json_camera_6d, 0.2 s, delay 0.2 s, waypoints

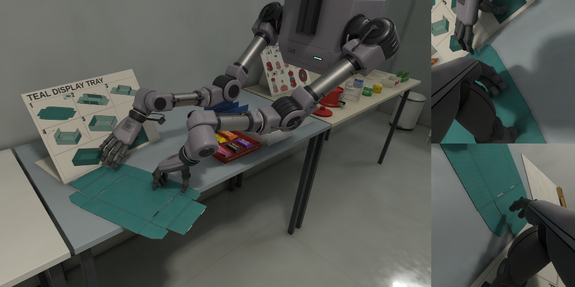R -336 39 1104, -42 71 56, -24 51 -82, 96, tips 16 -38 107, 29 132 105, 5 133 105, -19 133 102, -45 125 82. L -133 132 981, -8 88 47, 88 28 -39, 61, tips 10 -10 123, 24 -88 125, 5 -86 125, -14 -87 121, -36 -87 110. Base. Camera 1378, 6 -87 -49
{"right": {"position": [-0.336, 0.039, 1.104], "rotation": [0.875, 0.483, 0.047, -0.239, 0.513, -0.825], "gripper": 0.096, "thumb": [0.016, -0.038, 0.107], "index": [0.029, 0.132, 0.105], "middle": [0.005, 0.133, 0.105], "ring": [-0.019, 0.133, 0.102], "little": [-0.045, 0.125, 0.082]}, "left": {"position": [-0.133, 0.132, 0.981], "rotation": [0.473, -0.385, 0.792, 0.878, 0.284, -0.386], "gripper": 0.061, "thumb": [0.010, -0.010, 0.123], "index": [0.024, -0.088, 0.125], "middle": [0.005, -0.086, 0.125], "ring": [-0.014, -0.087, 0.121], "little": [-0.036, -0.087, 0.110]}, "base": [0.000, 0.000, 0.000]}

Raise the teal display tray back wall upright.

{"right": {"position": [-0.344, 0.035, 1.116], "rotation": [0.876, 0.480, 0.048, -0.237, 0.515, -0.824], "gripper": 0.096, "thumb": [0.015, -0.039, 0.106], "index": [0.029, 0.132, 0.105], "middle": [0.005, 0.133, 0.105], "ring": [-0.019, 0.133, 0.102], "little": [-0.045, 0.125, 0.082]}, "left": {"position": [-0.121, 0.155, 1.001], "rotation": [0.473, -0.405, 0.782, 0.878, 0.293, -0.380], "gripper": 0.063, "thumb": [0.015, -0.008, 0.124], "index": [0.024, -0.086, 0.125], "middle": [0.005, -0.086, 0.125], "ring": [-0.014, -0.087, 0.121], "little": [-0.037, -0.087, 0.110]}, "base": [0.000, 0.000, 0.001]}
